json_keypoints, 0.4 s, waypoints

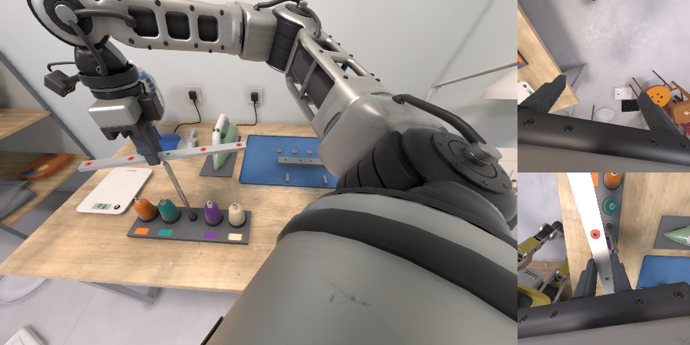R 424 -142 302, 0 0 -100, 78 -63 0, 21. L 400 366 396, 0 0 -100, 0 100 0, 110. Base. Head -51 45. Camera 91 -63 521, 44 -55 -71, -78 -63 0
{"right": {"points": [423.8, -141.4, 421.8, 407.7, -128.6, 301.8, 439.9, -154.8, 301.9]}, "left": {"points": [399.8, 366.2, 516.2, 399.8, 431.2, 396.2, 399.8, 301.2, 396.2]}, "base": [0.0, 0.0, 0.000], "head": [-0.889, 0.787]}

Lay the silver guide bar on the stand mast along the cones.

{"right": {"points": [452.6, -137.4, 431.0, 444.9, -131.5, 310.9, 460.4, -144.2, 311.0]}, "left": {"points": [400.1, 366.5, 516.0, 400.0, 431.4, 396.0, 400.0, 301.4, 396.0]}}
